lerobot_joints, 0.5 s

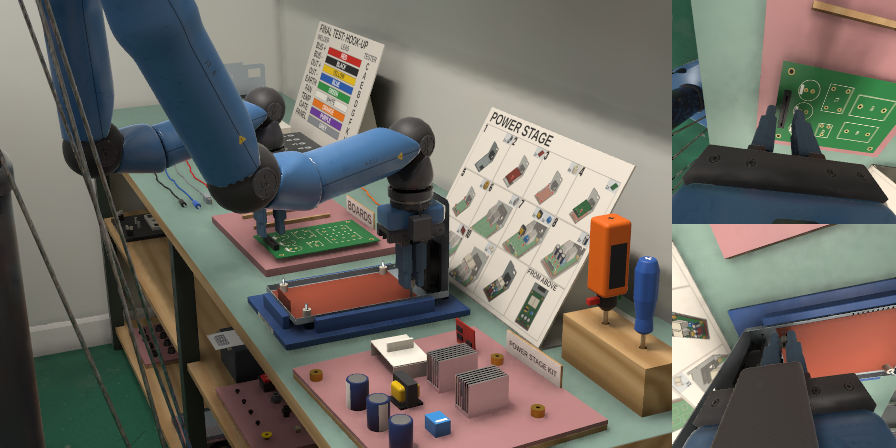R joints -22 19 74 0 -94 112, 521 -42 63, 0 0 -100, -100 0 0, 11. L joints 14 -5 104 0 -99 -102, 395 293 60, 0 0 -100, 100 3 0, 24. Torso joints 729. Base. Camera -138 -1462 704, 33 88 -33, 93 -36 -3
{"right_j1.pos": -21.6, "right_j2.pos": 19.3, "right_j3.pos": 74.3, "right_j4.pos": -0.1, "right_j5.pos": -93.6, "right_j6.pos": 111.6, "right_grip.pos": 12, "left_j1.pos": 13.8, "left_j2.pos": -5.2, "left_j3.pos": 104.4, "left_j4.pos": 0.0, "left_j5.pos": -99.0, "left_j6.pos": -102.2, "left_grip.pos": 26, "t1.pos": 729.0, "forward.pos": 0.0, "left.pos": 0.0, "turn_left.pos": 0.0}

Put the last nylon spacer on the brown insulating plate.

{"right_j1.pos": -21.6, "right_j2.pos": 19.5, "right_j3.pos": 71.7, "right_j4.pos": -0.1, "right_j5.pos": -91.1, "right_j6.pos": 111.5, "right_grip.pos": 7, "left_j1.pos": 13.8, "left_j2.pos": -5.2, "left_j3.pos": 104.4, "left_j4.pos": 0.0, "left_j5.pos": -99.0, "left_j6.pos": -102.3, "left_grip.pos": 26, "t1.pos": 728.9, "forward.pos": 0.1, "left.pos": -0.1, "turn_left.pos": 0.0}
